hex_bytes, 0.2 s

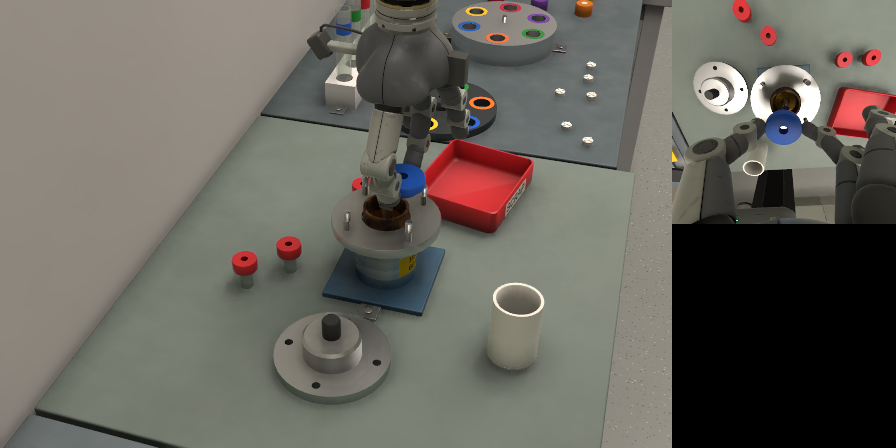R 58 556 820, 0 100 1, 42 0 91, 46, tips 0 -36 176, 30 108 170, 0 33 178, -30 108 170. Camera 711, -1 61 79, 100 2 0

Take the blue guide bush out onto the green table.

63F7D988B801805971CA98008008008007BE8288008008008007BE828
